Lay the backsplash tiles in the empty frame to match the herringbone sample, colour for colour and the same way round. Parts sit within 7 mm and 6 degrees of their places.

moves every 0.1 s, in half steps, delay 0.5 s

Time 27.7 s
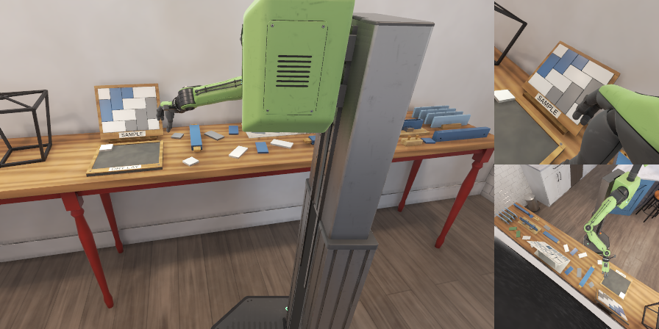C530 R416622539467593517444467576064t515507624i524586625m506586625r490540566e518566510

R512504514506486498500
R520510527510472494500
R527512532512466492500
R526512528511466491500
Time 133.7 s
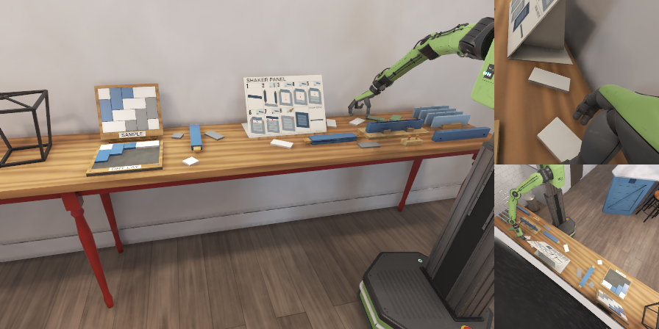C530 R660645643503599484414510550064t515507624i524586625m507586625r490540566e704544595

hold
hold
hold
R500502500t500505500i500495500m500496500
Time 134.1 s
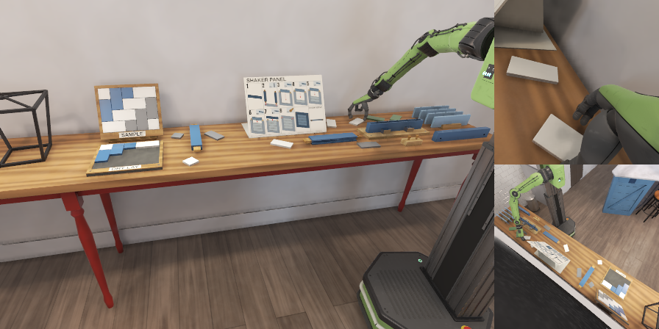C530 R660651644503600495427506568064t515507624i524586625m507586625r490540566e706546594

Rt500513500i500487500m500488500
R502504499501500502500i500488500m500488500
Rt500503500i500499500m500499500
Rt501506499i499500500m499500499r500500498
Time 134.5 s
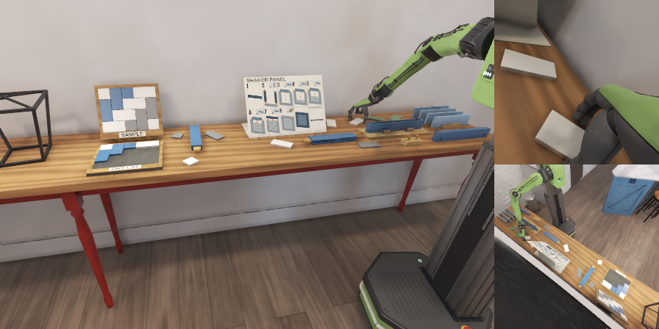C530 R660653643502600499429502571064t515507624i524586625m507586625r490540566e707548593

Rt501512499i500497500m499498499r500500497
Rt501512499i500496500m500495499r500500497
R500500500t501514498i500493499m500492499r500500497
R498486501492496496500i499492499r500500497
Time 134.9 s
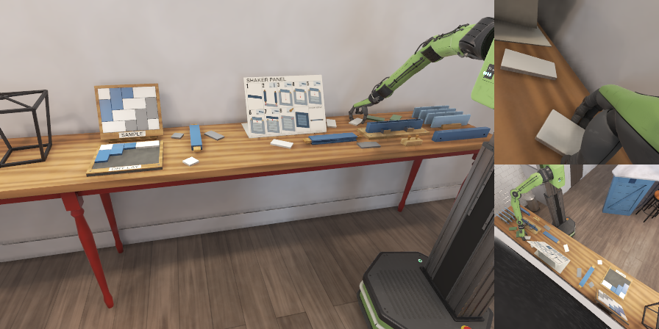C530 R660653644501600500429500571047t515515624i524577625m507577625r490540566e708549593

R491472505486492493500t500514498r500500497
R464462501490492495500r500500497
R436462496500492500500
R414464492507492505500r500501498
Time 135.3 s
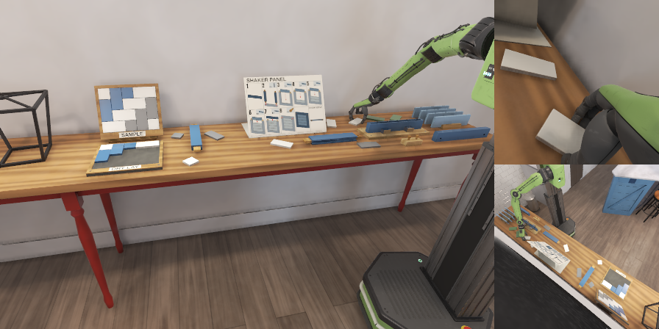C530 R660653643501600500429500571046t515517624i524578625m506578625r490540563e708549593

R405468484512492508500
R403472469515492511500
R410478453515494511500r500501499
R428488430509496511500
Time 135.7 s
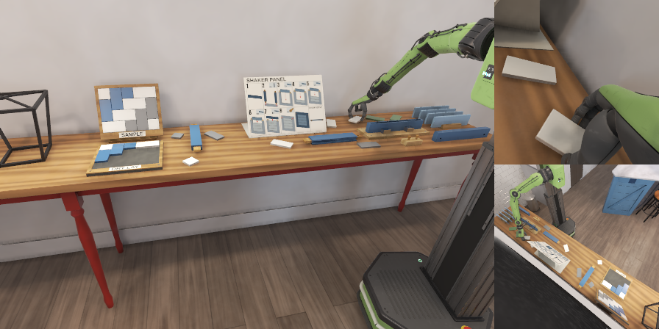C530 R655648644504600494426507567045t515517624i523577625m506577625r490540559e700541595

R448500413506498510500
R467508402502502509500r500501499
R481512398498506510500
R483506396495512512500
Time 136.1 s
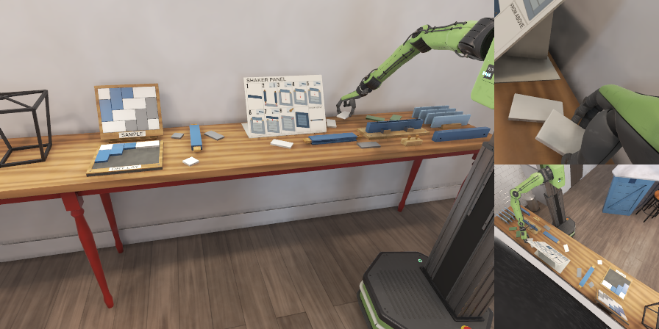C530 R635641639498600503422496563045t514517624i523577625m506577625r490541557e693538596

R475496403494516515500
R455476428497522521500
R435458458499526524500
R425444485502528524500
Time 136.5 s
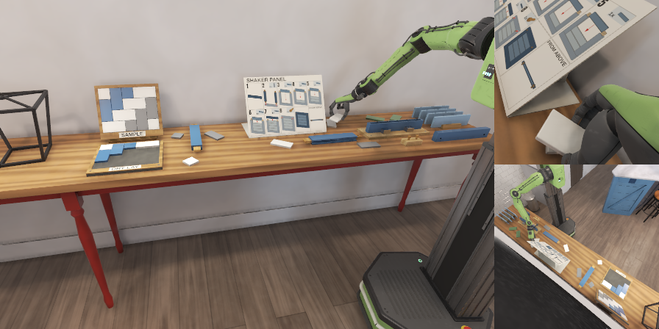C530 R625642621491599507423489562045t514517624i523577625m506577625r490543556e697542595

R423438505502528524500
R425434519502530521500
R431432530502530521500
R438432535500532518500
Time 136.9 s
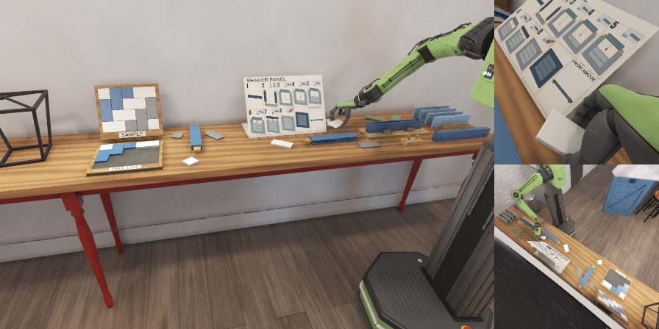C530 R617639603479597506434481573045t514517624i523577625m506577625r490543556e703556591

R449438536499532514500
R471460522499520508500
hold
R503494503
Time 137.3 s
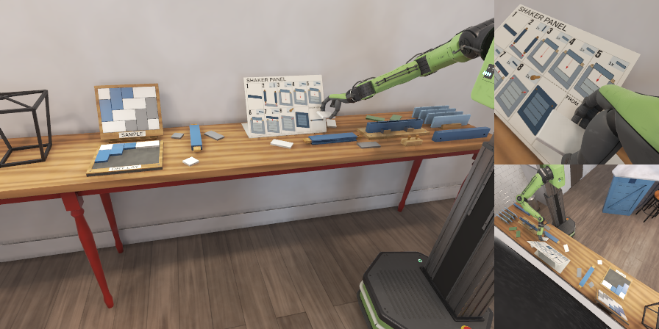C530 R600626605465593515456470584045t514517624i523577625m506577625r490543556e698568586

hold
hold
hold
B502500505
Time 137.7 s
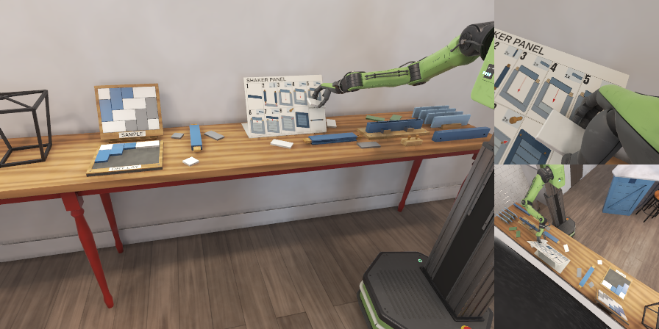C530 R591616610460589521474467591045t514517624i523577625m506577625r490543556e691573584

B509500518
R499500498 B519501537
R492502496 B527501556
B532502568
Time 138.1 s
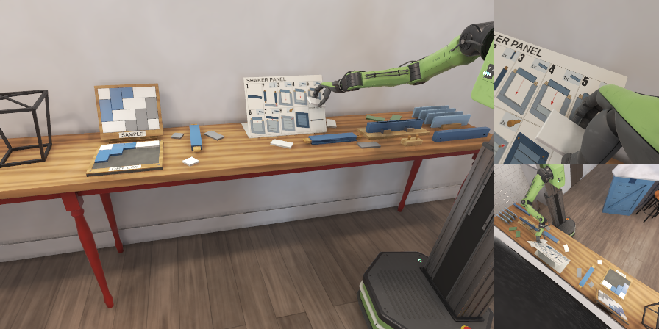C530 R591615611460589521474467591045t514517624i523577625m506577625r490543556e691572584

R493500495 B533503571
B530503567
B524502553
B516501534
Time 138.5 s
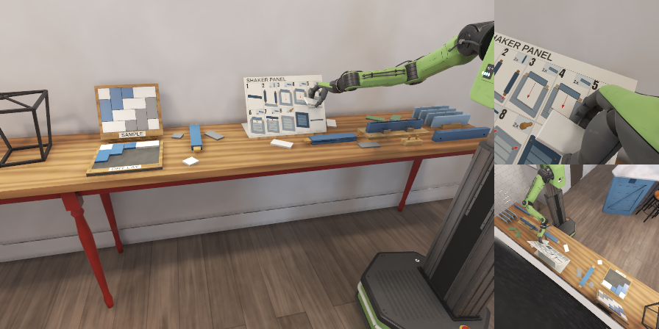C530 R579615603458589518469467589045t514517624i523577625m506577625r490543556e676573581

R505498503 B508501515
R507498505 B505501502
R507498505 B510501497
B518501498
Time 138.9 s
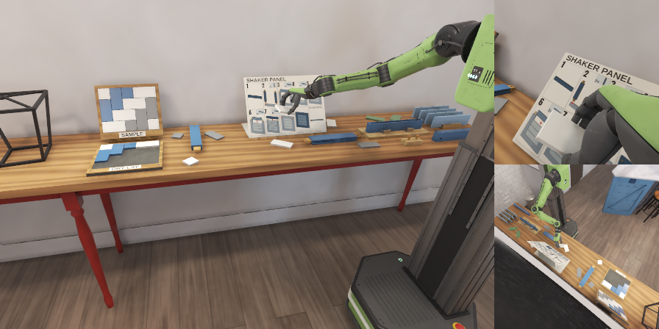C530 R542616573456589511452467582045t514517624i523577625m506577625r490543556e643573570

B525501499
B531501500
B538501500
B544501499
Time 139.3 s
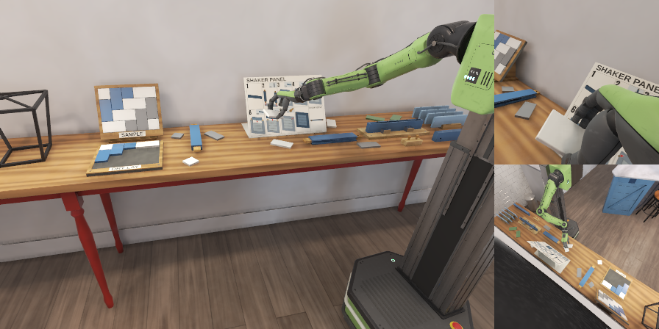C530 R535615566456589509449467580045t514517624i523577625m506577625r490543556e637572568

B549501498
B554501498
B559501498
B563501498
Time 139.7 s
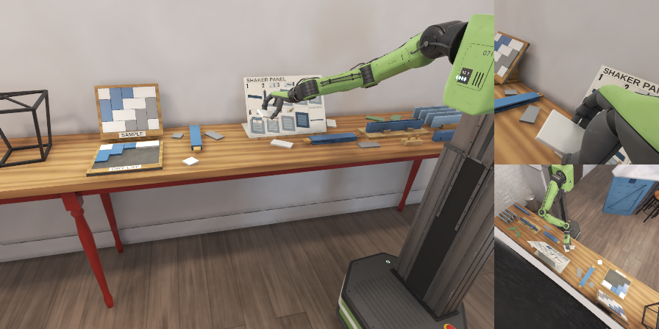C530 R524615562456589509449467580045t514517624i523577625m506577625r490543556e625572564

B566500498
B569500498
B571500498
B573500499
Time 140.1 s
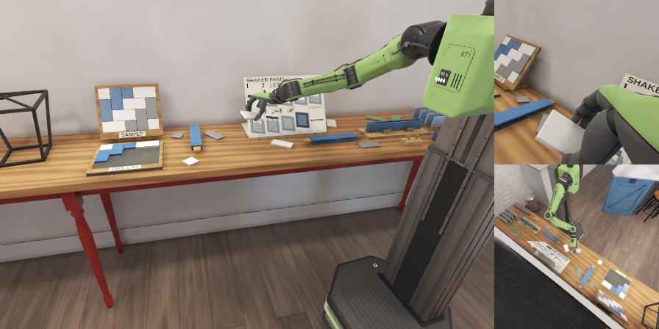C530 R503615555456589509449467580045t514517624i523577625m506577625r490543556e604572556

B573500499
B573500500
B573500500
B572500500
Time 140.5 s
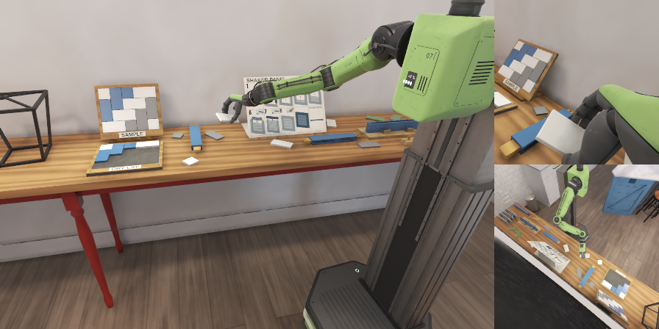C530 R476615546456589509449467580045t514517624i523577625m506577625r490543556e576572547

B570500499
B567500499
B564500500
B559500500
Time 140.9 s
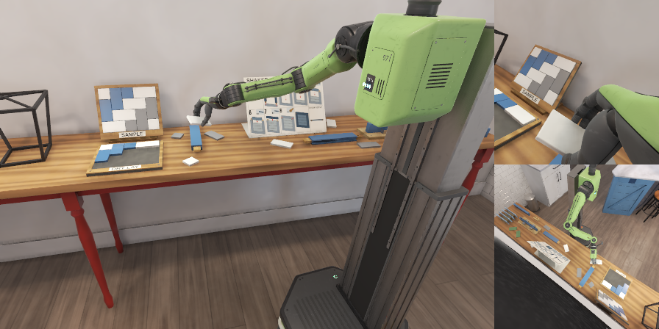C530 R447616536456589509449467580045t514517624i523577625m506577625r490543556e547572537

B555500500
B550500500
B545500500
B539500500
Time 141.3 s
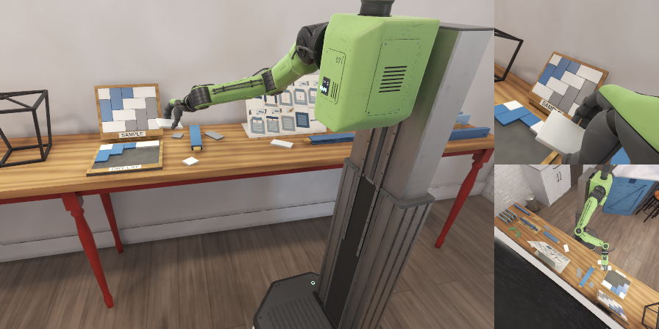C530 R419616527456589509450467580045t514517624i523577625m506577625r490543556e519573528

B533500499
B526500500
B519500500
B512500500
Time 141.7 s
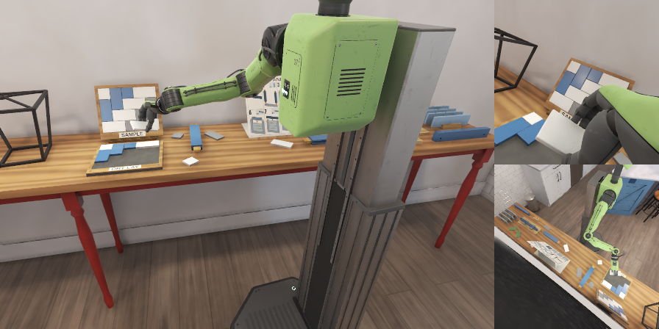C530 R397616519456589509450467580045t514517624i523577625m506577625r490543556e498573520

B506500499
B506500492
B512500478
R501500502 B518500466
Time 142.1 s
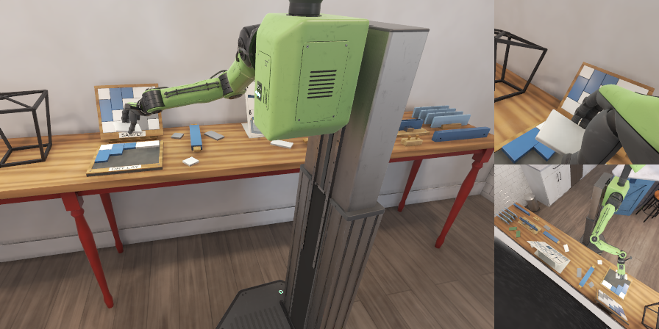C530 R384616515456589509450467580045t514517624i523577625m506577625r490543556e487573517

B517500467
B509500481
R500498497
R506494498
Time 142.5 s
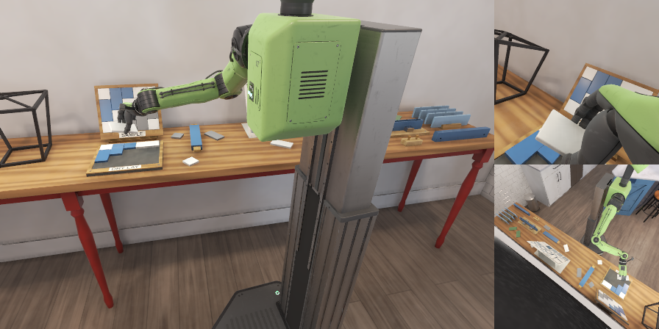C530 R383615517456589510451467581045t514517624i523577625m506577625r490543556e487572517

hold
hold
hold
hold
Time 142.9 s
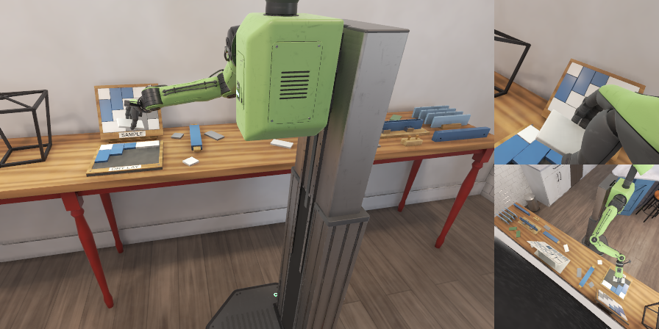C530 R385616527457589513457467584045t514517624i523577625m506577625r490543556e489572519

hold
hold
R500508500e500508500
R500524500e500524500
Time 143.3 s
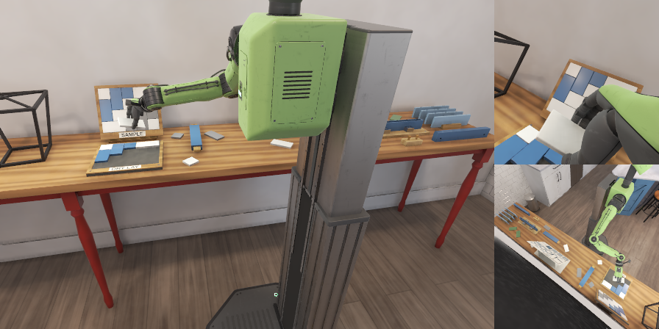C530 R386616527457589513457467584045t514517624i523577625m506577625r490543556e489572519

R500536500e500538500
R500536497e500538500
R500522497e500526500
hold
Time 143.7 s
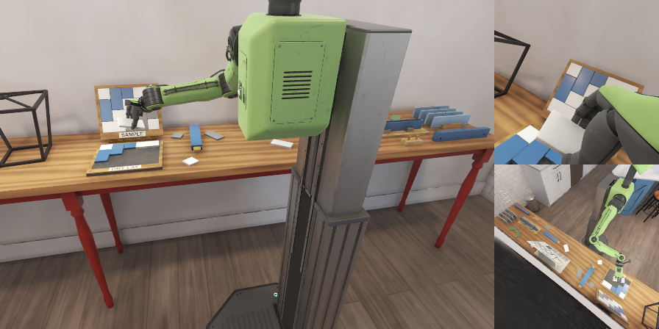C530 R386616526457589513457467584045t514517624i523577625m506577625r490543556e489573519

hold
hold
hold
hold
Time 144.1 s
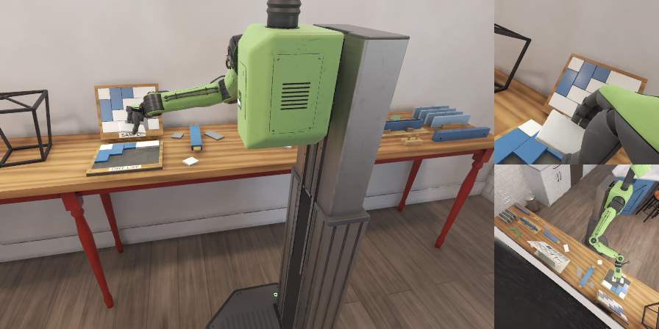C530 R386623527457589513457467584045t514517624i523577625m506577625r490543556e489580519

R497518503496510493500
R494534505494520487500
R491540505490524482500
R491538505490522479500
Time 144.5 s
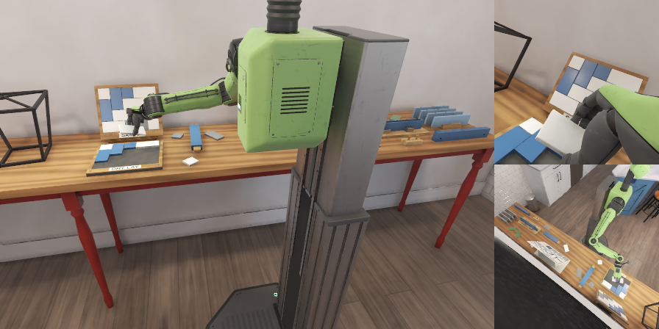C530 R386623526457589513457467584045t514517624i523577625m506577625r490543556e489580519

R493538504489520478500
R494538505491518477500
R494540505489516475500
R491540505488512473500
